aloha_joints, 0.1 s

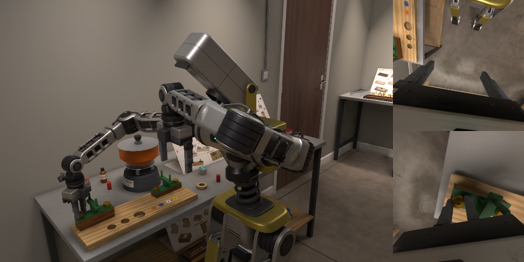R joints 80 68 -101 79 91 -70 -110, 444 -459 95, 0 1 -100, -86 -51 0, 27. L joints 116 8 -80 106 -61 95 -79, 276 -38 392, 0 0 -100, 0 100 0, 110. Torso joints 475. Base. Camera 790 663 773, -62 -72 -31, -75 66 -3
[2.029, 0.148, -1.392, 1.849, -1.065, 1.664, -1.373, 1.00, 1.400, 1.194, -1.762, 1.378, 1.581, -1.215, -1.914, 0.25, 0.475, 0.000, 0.000, 0.000]

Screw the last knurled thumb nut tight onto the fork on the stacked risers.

[2.029, 0.148, -1.392, 1.849, -1.065, 1.664, -1.373, 1.00, 1.397, 1.194, -1.758, 1.379, 1.580, -1.216, -1.836, 0.00, 0.475, 0.000, 0.000, 0.000]
